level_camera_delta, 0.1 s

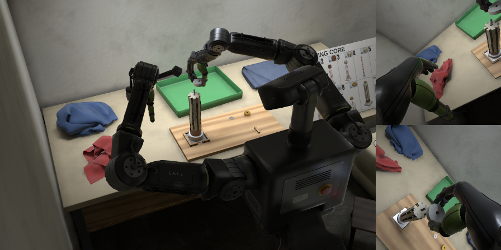R 3 892 1410, 3 100 -2, -66 3 75, 37, tips 15 20 124, 23 70 125, 6 73 125, -10 43 56, -22 42 51. L -171 853 1185, 0 100 0, 37 0 -93, 96, tips 15 12 123, 21 -106 124, 4 -106 125, -13 -107 122, -28 -104 102. Base. Camera 1180, -3 62 79, 100 4 0

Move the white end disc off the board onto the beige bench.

R483501489499500498485t502534489i498484496m500482494r500500500l501500500 L499500500 B500500500
